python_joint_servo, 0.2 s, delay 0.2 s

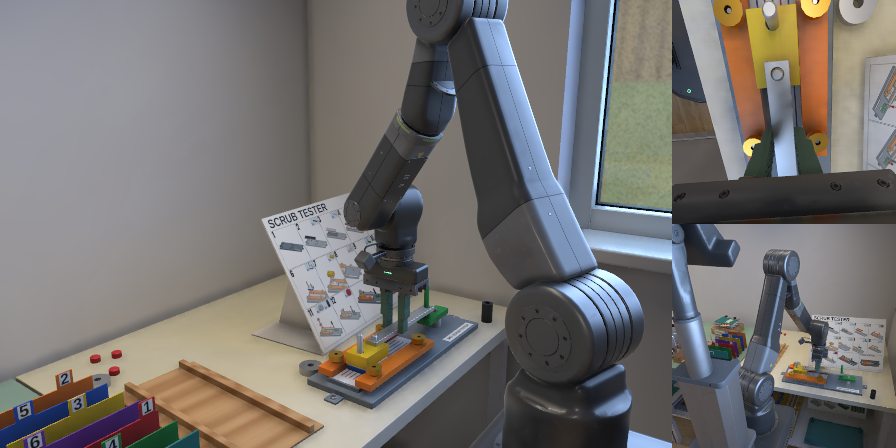R joints 17 35 106 -1 39 74, 418 -182 69, 0 -1 -100, 100 -1 0, 22. Torso joints 442. Base. Camera -115 690 508, 59 -77 -24, -80 -61 -1
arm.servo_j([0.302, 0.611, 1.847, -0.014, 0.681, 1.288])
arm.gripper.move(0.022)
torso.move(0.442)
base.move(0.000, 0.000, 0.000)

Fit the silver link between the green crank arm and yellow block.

arm.servo_j([0.299, 0.612, 1.851, -0.025, 0.677, 1.301])
arm.gripper.move(0.037)
